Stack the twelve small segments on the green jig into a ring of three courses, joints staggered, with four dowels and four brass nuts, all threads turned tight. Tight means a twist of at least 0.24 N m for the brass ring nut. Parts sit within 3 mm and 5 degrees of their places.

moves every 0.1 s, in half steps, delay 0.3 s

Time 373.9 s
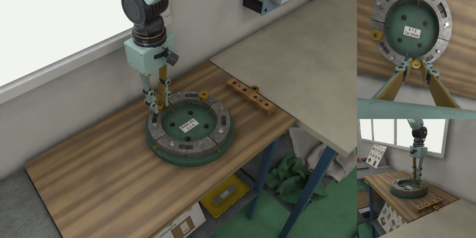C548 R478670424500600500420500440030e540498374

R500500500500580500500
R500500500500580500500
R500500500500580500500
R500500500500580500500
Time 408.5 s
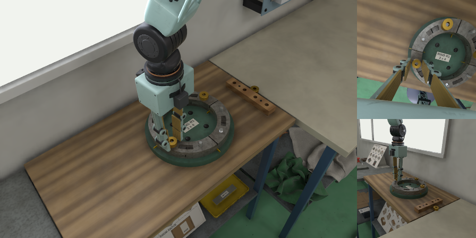C548 R489669386500600500570500571039e542484354

R500500500500504500500
R500500500500524500500
R500500500500548500500
R500500500500566500500
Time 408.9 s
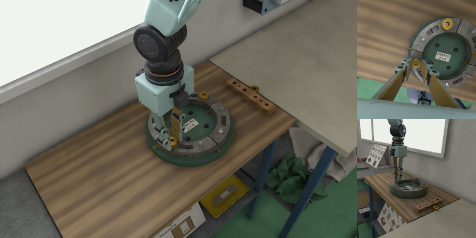C548 R489669387500600500571500571031e542484354

R500500500500576500500
R500500500500580500500
R500500500500580500500
R500500500500580500500
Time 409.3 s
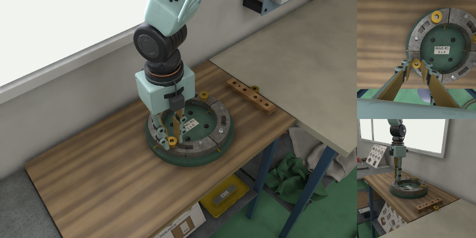C548 R489669387500600500592500538031e542484354

R500500500500580500500
R500500500500580500500
R500500500500578500500
R500500500500578500500
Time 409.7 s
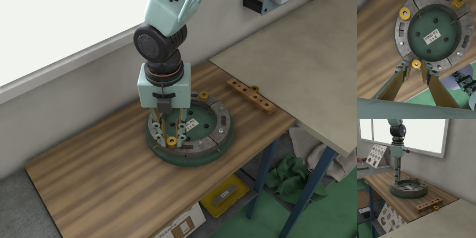C548 R489670387500600500598500478031e542484354

R500500500500580500500
R500500500500580500500
R500500500500580500500
R500500500500580500500
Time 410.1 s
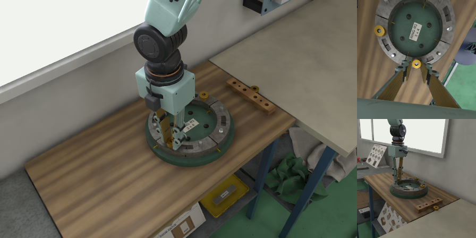C548 R489670387500600500568500427031e542484354

R500500500500580500500
R500500500500580500500
R500500500500580500500
R500500500500580500500
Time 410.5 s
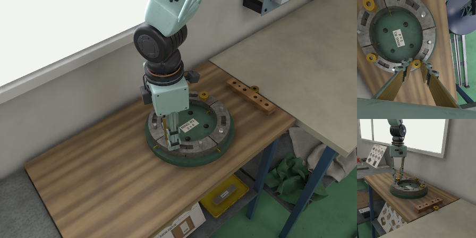C548 R489670386500600500513500401031e542484354

R500500500500580500500
R500500500500580500500
R500500500500578500500
R500500500500578500500
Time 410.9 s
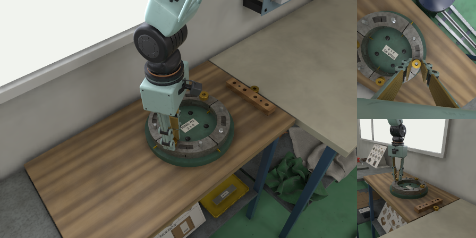C548 R489670386500600500454500411031e542484354

R500500500500580500500
R500500500500580500500
R500500500500580500500
R500500500500580500500
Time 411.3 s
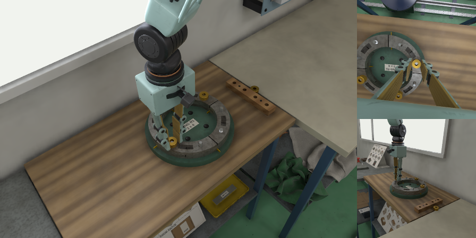C548 R489670386500600500412500453031e542484354

R500500500500580500500
R500500500500580500500
R500500500500580500500
R500500500500580500500
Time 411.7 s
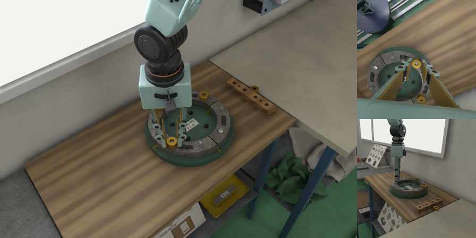C548 R489670386500600500401500513031e542484354

R500500500500578500500
R500500500500580500500
R500500500500580500500
R500500500500580500500
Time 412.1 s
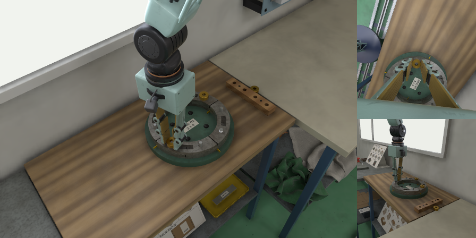C548 R489670386500600500426500567031e541484354

R500500500500580500500
R500500500500580500500
R500500500500574500500
R500500500500564500500
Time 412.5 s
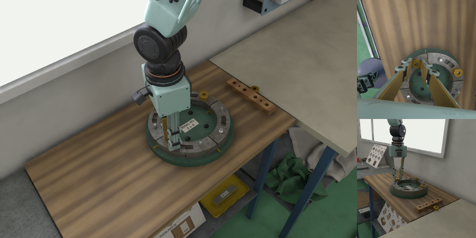C548 R489670386500600500478500598031e541484354

R500500500500546500500
R500500500500522500500
hold
hold
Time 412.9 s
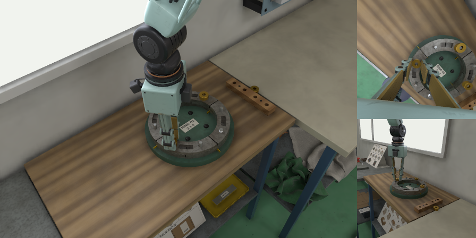C548 R489670386500600500530500595031e541484354

R500500500500500500510
R500500500500500500508
hold
hold
